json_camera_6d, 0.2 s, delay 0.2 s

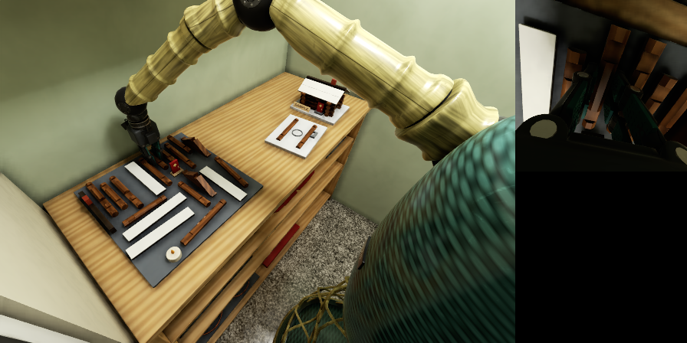R -387 -54 875, -2 69 72, 64 -55 54, 20. Base. Camera 639, 3 -69 -73
{"arm": {"position": [-0.387, -0.054, 0.875], "rotation": [-0.767, -0.476, 0.430, 0.641, -0.547, 0.538], "gripper": 0.020}, "base": [0.000, 0.000, 0.000]}

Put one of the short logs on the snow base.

{"arm": {"position": [-0.386, -0.060, 0.869], "rotation": [-0.767, -0.477, 0.429, 0.641, -0.547, 0.538], "gripper": 0.013}, "base": [0.000, 0.000, 0.000]}
